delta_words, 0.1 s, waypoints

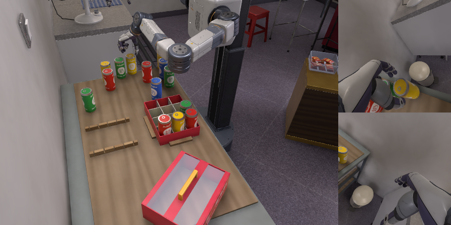R -287 515 1536, 0 100 0, -94 0 -34, 96, tips 15 -12 123, 21 106 124, 4 106 125, -13 107 122, -28 104 102. L -214 680 1277, 0 100 0, 90 0 -43, 63, tips 15 -8 125, 24 -86 126, 7 -86 126, -10 -40 66, -21 -39 60. Camera 1649, 0 66 75, 100 0 0

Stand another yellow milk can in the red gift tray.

R right 0 L left 1 down 8 tipaway 0 close 4t500495500i500501500m500503500r500500500l500500500
